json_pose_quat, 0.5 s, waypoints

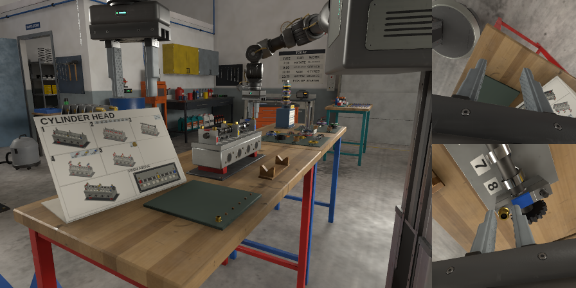R 404 -668 193, 0 0 -100, 86 -50 0, 22. L 447 280 335, 0 1 -100, 100 5 0, 48. Base. Camera 196 679 343, 27 -94 -21, -96 -28 0
{"right": {"position": [0.404, -0.668, 0.193], "rotation": [0.001, 0.867, 0.498, 0.000], "gripper": 0.022}, "left": {"position": [0.447, 0.280, 0.335], "rotation": [0.002, -0.689, -0.725, -0.002], "gripper": 0.048}, "base": [0.000, 0.000, 0.000]}

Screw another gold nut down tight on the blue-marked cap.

{"right": {"position": [0.403, -0.668, 0.193], "rotation": [0.001, 0.869, 0.496, 0.000], "gripper": 0.000}, "left": {"position": [0.447, 0.281, 0.335], "rotation": [-0.006, -0.688, -0.726, -0.001]}}
